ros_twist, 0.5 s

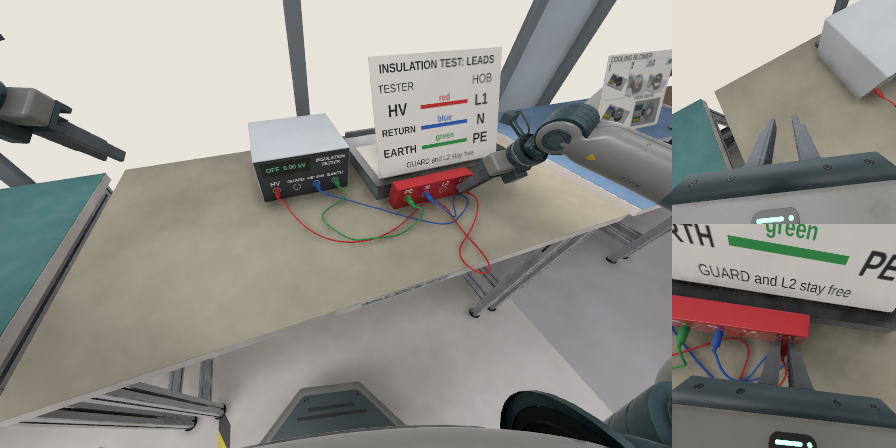R 622 -440 48, 49 11 -87, 21 -98 0, 13. L 623 435 203, 55 -11 -83, -19 -98 0, 30. Base. Camera 134 -8 453, 68 -7 -73, -10 -99 0

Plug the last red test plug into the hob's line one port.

right_twist: {linear: {x: 0.001, y: 0.000, z: 0.000}, angular: {x: 0.00, y: 0.00, z: 0.00}}
right_gripper: {position: 0.032}
left_twist: {linear: {x: 0.000, y: 0.000, z: 0.000}, angular: {x: 0.00, y: 0.00, z: 0.00}}
left_gripper: {position: 0.030}
cmd_vel: {linear: {x: 0.000, y: 0.000}, angular: {z: 0.000}}
